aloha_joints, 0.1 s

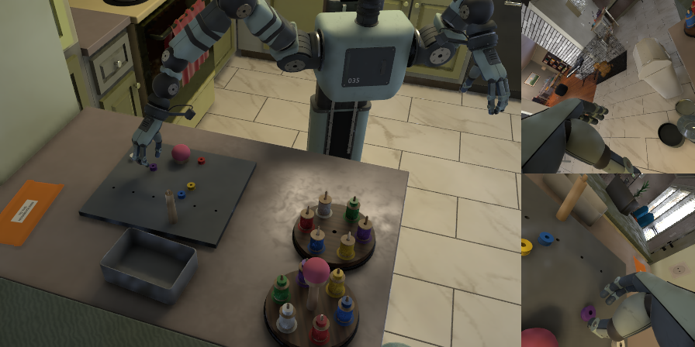R joints 151 28 -70 106 -31 1 -12, 316 -631 55, 0 0 -100, 73 -68 0, 31, tips 13 18 105, 20 61 105, 5 61 105, -8 34 55. L joints 169 23 49 111 67 -28 2, 446 167 280, 0 0 -100, -96 -29 0, 81, tips 13 10 103, 18 -89 104, 3 -89 105, -11 -90 102. Torso joints 718. Base. Camera 1383 -436 910, -75 7 -66, 9 100 0
[2.953, 0.393, 0.850, 1.943, 1.164, -0.480, 0.029, 1.00, 0.013, 0.010, 0.103, 0.018, -0.089, 0.104, 0.003, -0.089, 0.105, -0.011, -0.090, 0.102, 2.632, 0.496, -1.215, 1.856, -0.544, 0.017, -0.205, 0.38, 0.013, 0.018, 0.105, 0.020, 0.061, 0.105, 0.005, 0.061, 0.105, -0.008, 0.034, 0.055, 0.718, 0.000, 0.000, 0.000]

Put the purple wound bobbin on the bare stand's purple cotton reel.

[2.953, 0.391, 0.851, 1.942, 1.164, -0.481, 0.030, 1.00, 0.013, 0.010, 0.103, 0.018, -0.089, 0.104, 0.003, -0.089, 0.105, -0.011, -0.090, 0.102, 2.604, 0.530, -1.188, 1.853, -0.533, 0.049, -0.202, 0.36, 0.013, 0.020, 0.105, 0.020, 0.059, 0.105, 0.005, 0.060, 0.105, -0.008, 0.034, 0.056, 0.718, 0.000, 0.000, 0.000]
